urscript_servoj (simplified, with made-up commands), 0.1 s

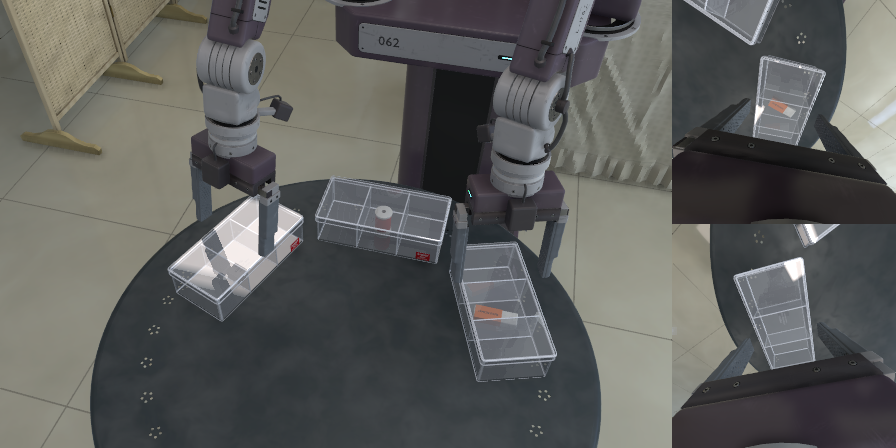R joints 9 47 100 -4 24 14, 490 -266 806, 15 -5 -99, 34 94 0, 110. L joints -13 44 107 -14 21 45, 464 117 804, 15 5 -99, -33 94 0, 110. Torso joints 621. Camera 1084 60 1511, -66 -19 -73, -27 96 -1
right: servoj([0.1630, 0.8179, 1.7532, -0.0723, 0.4148, 0.2510])
right: rq_move(0)
left: servoj([-0.2267, 0.7759, 1.8691, -0.2406, 0.3721, 0.7839])
left: rq_move(0)
set_torso([0.621])

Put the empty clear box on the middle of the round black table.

right: servoj([0.1623, 0.8221, 1.7545, -0.0733, 0.4095, 0.2526])
left: servoj([-0.2248, 0.7789, 1.8662, -0.2397, 0.3722, 0.7813])
